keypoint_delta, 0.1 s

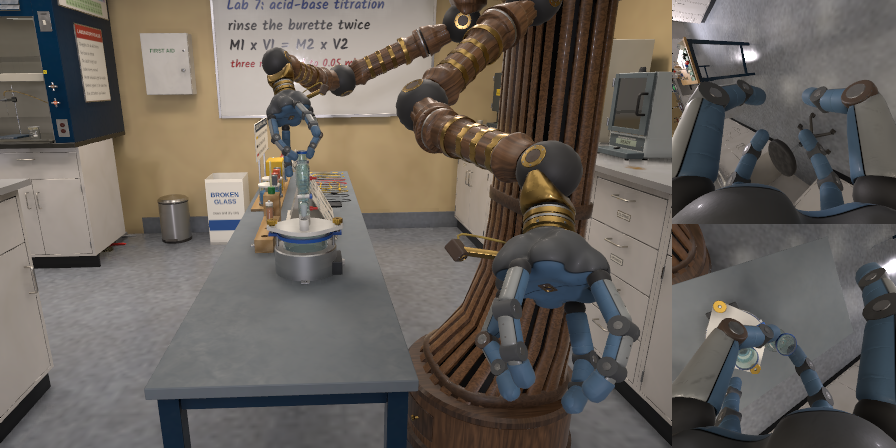R -93 174 1257, 25 83 -50, -89 0 -45, 21, tips 0 -20 178, 116 0 177, -1 20 178, -116 0 177. L 221 304 431, -22 67 -71, -62 46 64, 70, tips 0 45 179, 45 0 179, 0 -45 179, -45 0 179. Base. Camera 522, 0 28 96, 100 1 0

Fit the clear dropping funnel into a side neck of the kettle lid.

R500505501486500493512500506t500511494i501500499m500483490r499500499 L500500500497502503503498497t500500500i501500500m500500500r500500500 B500500500
